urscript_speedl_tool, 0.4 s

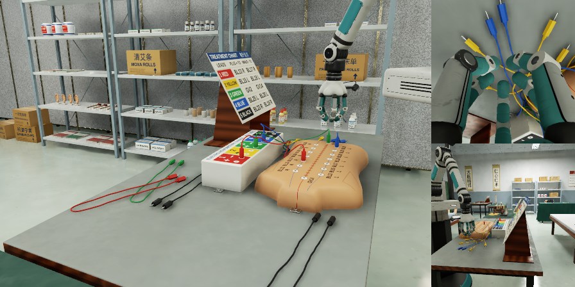R 458 285 1377, 0 100 -1, -68 -1 -73, 25, tips 0 -20 146, 20 -7 146, 13 17 146, -12 17 146, -20 -7 146. Base. Camera 395, 0 27 96, 100 1 0

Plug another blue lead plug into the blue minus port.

speedl(in_tool([0.005, -0.067, 0.131, 0.00, -0.01, 0.68]), a=5)
rq_move(213)
set_thumb([0.000, 0.000, 0.000])
set_index([0.000, 0.000, 0.000])
set_middle([0.000, 0.000, 0.000])
set_ring([0.000, 0.000, 0.000])
set_little([0.000, 0.000, 0.000])
set_base([0.000, 0.000, 0.000])
